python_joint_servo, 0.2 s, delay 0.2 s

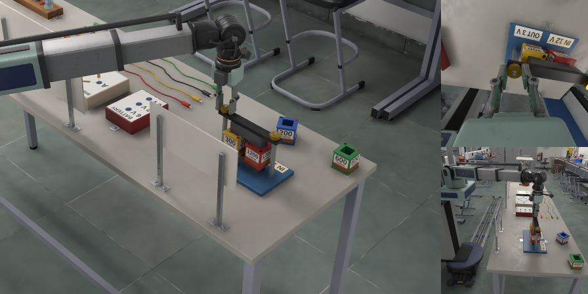R joints 31 94 162 162 0 -94 135, 719 -406 163, 0 0 -100, 24 -97 0, 27. Torso joints 690. Base. Camera -550 -1511 1260, 60 53 -59, 68 -73 4
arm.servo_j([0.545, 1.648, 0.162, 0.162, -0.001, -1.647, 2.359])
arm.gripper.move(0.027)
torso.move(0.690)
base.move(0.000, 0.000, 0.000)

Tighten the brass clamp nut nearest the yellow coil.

arm.servo_j([0.545, 1.648, 0.162, 0.162, -0.001, -1.647, 2.368])
arm.gripper.move(0.042)
